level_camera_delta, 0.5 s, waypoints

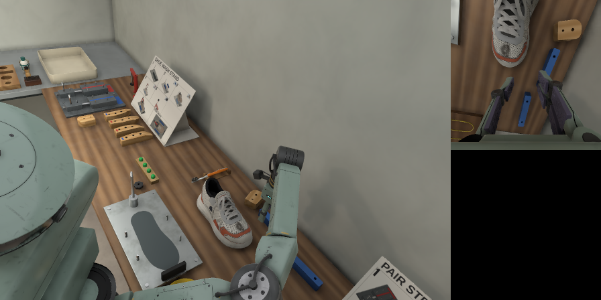R 233 756 671, -2 99 11, 64 -7 76, 46. Base. Camera 916, 8 61 79, 99 -13 0

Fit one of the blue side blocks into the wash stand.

R561561563487537500500 B500500500
